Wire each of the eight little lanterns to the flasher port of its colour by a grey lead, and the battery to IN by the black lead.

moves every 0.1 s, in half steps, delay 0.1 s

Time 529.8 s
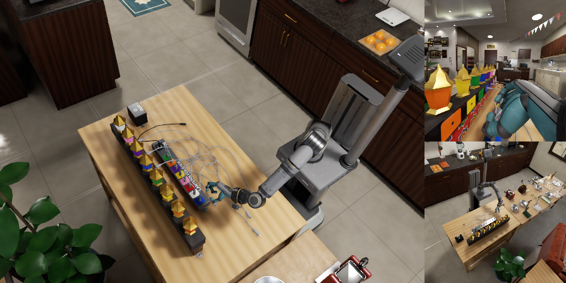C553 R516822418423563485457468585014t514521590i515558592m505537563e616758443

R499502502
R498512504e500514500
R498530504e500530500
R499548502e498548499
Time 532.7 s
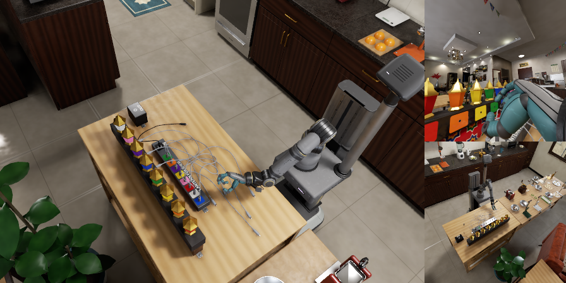C553 R530821427424542450435448555014t514521590i515558592m505537563e629758460

R539480530502454510500
R539488530501454507500
R537494529500452504500
R537498529499452502500
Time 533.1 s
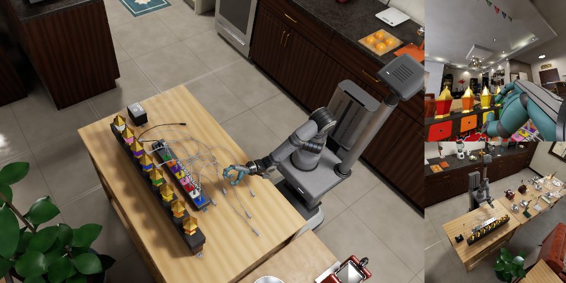C553 R538816433439538431426442534014t514521590i515558592m505537563e630754471

R537500529499452502500
R539502530501452498500
R540504531504452496500
R540510531508456488500
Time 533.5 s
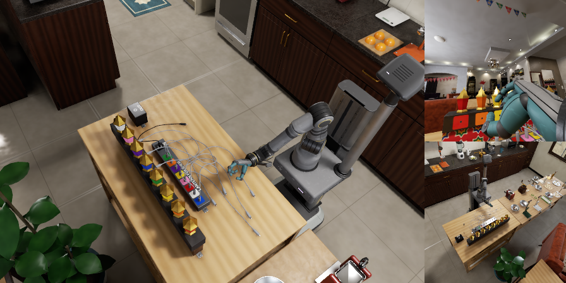C553 R545816437460538417419442512014t514521590i515558592m505537563e629752477

R540516531512460484500
R539522528518466478500
R538526528522470473500
R535530524525476468500
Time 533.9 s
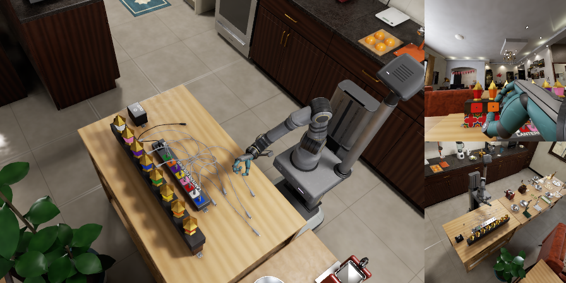C553 R552819442483547413414450490014t514521590i515558592m505537563e629751483

R531530522528480467500
R530530521528482465500
R530530521530482466500
R530532521530482466500
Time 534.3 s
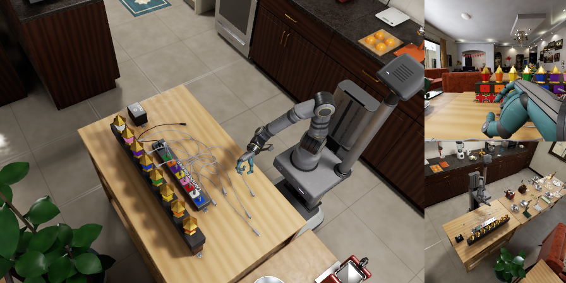C553 R559825446504561420408471473014t514521590i515558592m505537563e634750490

R528536520529482468500
R529546519529484468500
R529560514527484469500
R526578506521488475500
